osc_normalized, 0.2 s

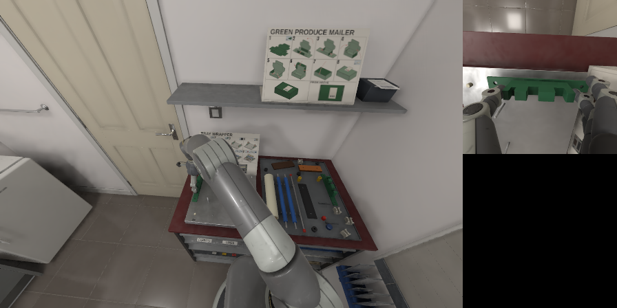R 583 430 106, 0 0 -100, 100 0 0, 125, tips 0 -77 176, 30 95 175, 0 72 179, -30 95 175. Base. Camera 22 165 892, 72 7 -69, 10 -99 0

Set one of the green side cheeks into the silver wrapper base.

[0.001, 0.001, -0.004, -0.014, -0.001, 0.000, -0.45, 0.000, 0.000, 0.000, 0.000, 0.000, 0.000, 0.000, 0.000, 0.000, 0.000, 0.000, 0.000, 0.000, 0.000, 0.000]
